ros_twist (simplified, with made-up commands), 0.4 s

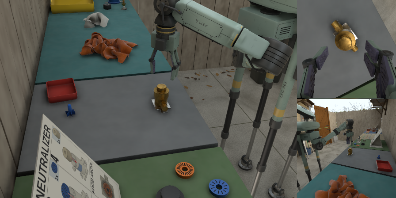R 653 14 995, 0 0 -100, -60 80 0, 72. Base. Camera 1134 805 1484, -39 -74 -55, -89 46 2

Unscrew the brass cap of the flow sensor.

twist: {linear: {x: 0.006, y: 0.001, z: -0.055}, angular: {x: 0.00, y: 0.00, z: 0.00}}
gripper: {position: 0.046}
cmd_vel: {linear: {x: 0.000, y: 0.000}, angular: {z: 0.000}}
